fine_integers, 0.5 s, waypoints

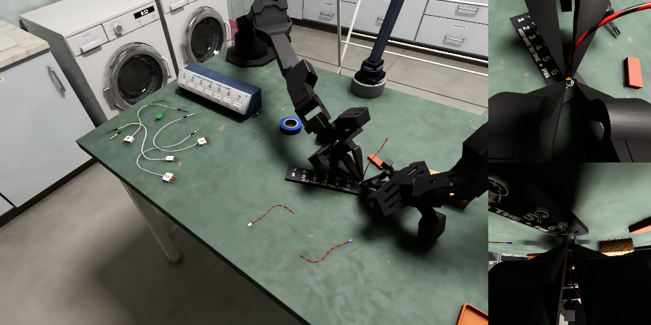R 359 195 36, 3 81 -58, -100 2 -1, 5. L 359 215 19, -9 -71 -70, -99 13 -1, 9. Camera 809 360 557, -42 -54 -73, -73 68 -8
35941,19470,3558,-16353,16559,8222,462,35927,21522,1852,16192,-18549,6916,921

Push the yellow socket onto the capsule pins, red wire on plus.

35942,19469,3557,-16374,16540,8275,133,35948,21547,1851,16275,-18562,6914,781
